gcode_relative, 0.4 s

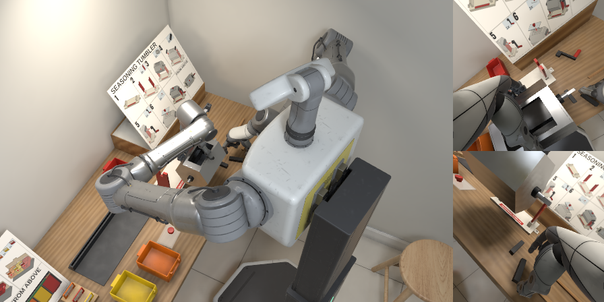R 424 -254 53, -3 5 -100, 89 46 0, 44, tips 12 9 134, 16 92 136, 7 47 80, -11 44 71. L 460 -78 191, -49 -11 -87, -84 -21 50, 104, tips 9 10 132, 25 -116 133, 7 -116 135, -11 -116 130. Base. Camera -232 614 1499, 38 -47 -80, -78 -63 0

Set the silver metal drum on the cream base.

T1 G91 G1 X0.4 Y0.3 Z-0.1 A0.0 B0.0 C0.0 S44.6
T2 G91 G1 X89.5 Y17.1 Z5.3 A0.2 B0.1 C0.0 S95.1
T2 M100 (thumb) -0.9 1.0 0.2
T2 M100 (ring) -0.1 1.3 0.6
